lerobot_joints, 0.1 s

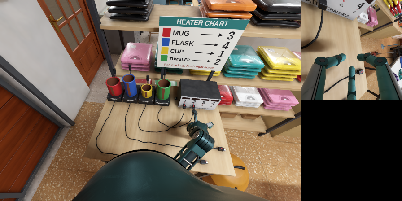R joints 59 1 124 27 -90 70, 326 -363 83, 21 -71 -67, -76 -55 35, 35, tips 0 -26 153, 22 12 152, -22 13 152. Torso joints 707. Base. Camera 102 -12 733, 59 -10 -80, -17 -99 0
{"j1.pos": 58.6, "j2.pos": 1.1, "j3.pos": 123.6, "j4.pos": 26.9, "j5.pos": -90.3, "j6.pos": 70.4, "grip.pos": 23, "thumb_x.pos": 0.0, "thumb_y.pos": -25.9, "thumb_z.pos": 152.6, "index_x.pos": 21.6, "index_y.pos": 12.5, "index_z.pos": 151.9, "middle_x.pos": -22.4, "middle_y.pos": 12.9, "middle_z.pos": 152.3, "t1.pos": 707.2, "forward.pos": 0.0, "left.pos": 0.0, "turn_left.pos": 0.0}

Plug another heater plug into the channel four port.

{"j1.pos": 58.2, "j2.pos": 0.7, "j3.pos": 123.5, "j4.pos": 16.5, "j5.pos": -85.9, "j6.pos": 84.0, "grip.pos": 24, "thumb_x.pos": 0.0, "thumb_y.pos": -25.9, "thumb_z.pos": 152.6, "index_x.pos": 21.9, "index_y.pos": 12.8, "index_z.pos": 152.1, "middle_x.pos": -22.1, "middle_y.pos": 12.9, "middle_z.pos": 151.4, "t1.pos": 707.2, "forward.pos": 0.2, "left.pos": 0.0, "turn_left.pos": 0.0}
